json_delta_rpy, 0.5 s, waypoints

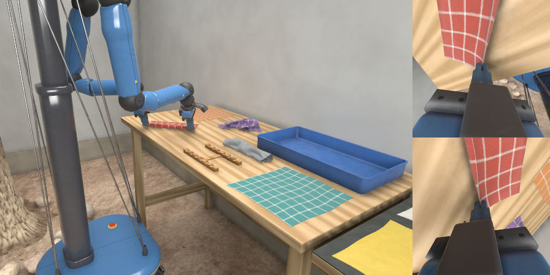R 483 -26 26, 28 29 -92, 64 66 40, 3. L 308 149 27, 29 28 -91, -64 -65 -40, 3. Base. Camera -262 -1316 478, 52 79 -32, 84 -54 1

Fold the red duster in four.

{"right": {"position": {"x": -6.9, "y": -7.0, "z": -7.0}, "rotation": {"roll": 0.9, "pitch": -1.4, "yaw": 0.0}, "grip": 0.06}, "left": {"position": {"x": -6.6, "y": -6.6, "z": -7.7}, "rotation": {"roll": 1.0, "pitch": -1.1, "yaw": 0.0}, "grip": 0.05}, "base": {"forward": 0.0, "left": 0.1, "turn_left": 0.0}}
